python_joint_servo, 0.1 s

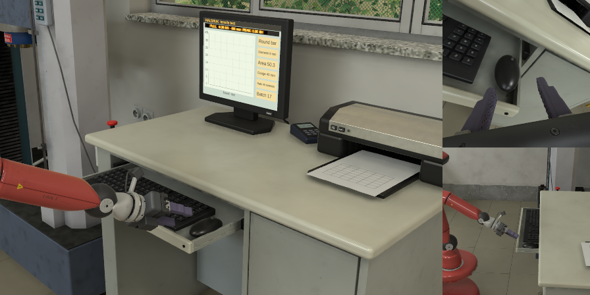R joints -20 -14 -35 128 -12 -1 -41, 528 -142 763, 89 -16 -42, 16 -77 62, 59. Torso joints 165. Camera -267 -1056 1355, 68 66 -32, 70 -71 2
arm.servo_j([-0.349, -0.252, -0.614, 2.238, -0.203, -0.018, -0.717])
arm.gripper.move(0.059)
torso.move(0.165)

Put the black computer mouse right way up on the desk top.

arm.servo_j([-0.368, -0.211, -0.622, 2.140, -0.124, 0.137, -0.646])
